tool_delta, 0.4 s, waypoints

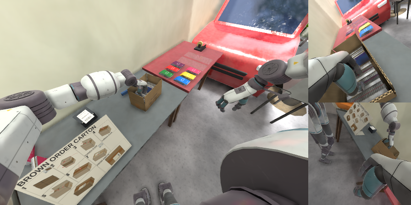R 437 499 350, 25 97 -1, -96 25 12, 37, tips 21 29 153, 29 86 154, 6 86 154. L -102 655 611, -5 100 -7, -52 -8 -85, 25, tips 22 -37 152, 30 -82 154, 6 -82 154. Base. Head -14 52. Camera 771, 0 78 62, 100 0 0

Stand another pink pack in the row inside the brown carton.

R499500500500500500499t500500500i500500500m500500500 L500501501501500500503t500501500i500499500m500498500 B500500500 E499500
